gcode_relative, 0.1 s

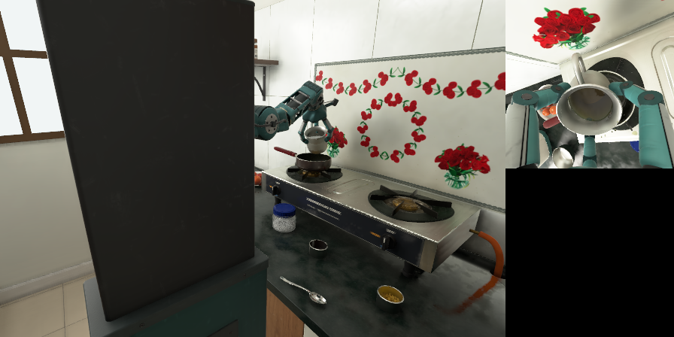R 274 -730 307, 18 -43 -88, -61 65 -44, 70, tips 0 -42 152, 36 21 152, -41 23 152. Base. Camera -434 101 503, 78 -56 -30, -58 -81 0

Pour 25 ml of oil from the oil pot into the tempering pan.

G91 G1 X1.7 Y-4.9 Z0.3 A-2.8 B-1.3 C0.0 S55.3
